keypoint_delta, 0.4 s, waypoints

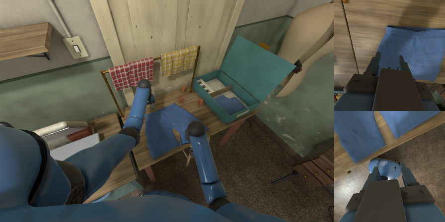R 117 726 317, -5 99 14, 98 3 18, 61. L -133 728 578, -2 100 3, 93 1 36, 49. Base. Head 12 53. Camera 904, 0 79 61, 100 0 0

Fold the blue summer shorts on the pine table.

R397501491503498504478496524 L482498533491499509506500498 B500500500
